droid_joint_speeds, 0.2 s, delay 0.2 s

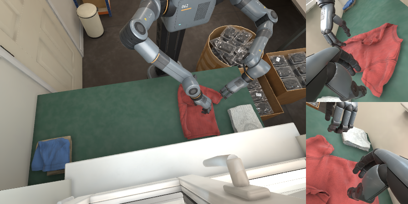R joints 97 62 -119 111 66 -17 38, 580 -97 106, -1 -1 -100, 67 74 -1, 34, tips 17 21 124, 26 72 125, 6 72 125, -15 72 121. L joints 43 55 -48 108 85 -61 -28, 545 96 105, 0 0 -100, -22 98 0, 36, tips 16 -21 124, 26 -73 125, 6 -73 125, -15 -73 121. Torso joints 644. Base. Camera 796 -481 974, -35 13 -93, 33 94 1

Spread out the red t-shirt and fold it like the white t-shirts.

[-0.13, -0.40, 0.32, -0.61, 1.31, -0.12, -1.39, 0.70, 0.000, -0.018, 0.005, 0.000, 0.000, 0.000, 0.000, -0.005, -0.003, 0.000, 0.000, 0.000, 0.00, -0.04, -0.01, -0.09, 0.10, -0.05, -0.26, 0.63, 0.000, 0.000, 0.000, 0.000, 0.000, 0.000, 0.000, 0.000, 0.000, 0.000, 0.000, 0.000, 0.000, 0.000, 0.000, 0.00]
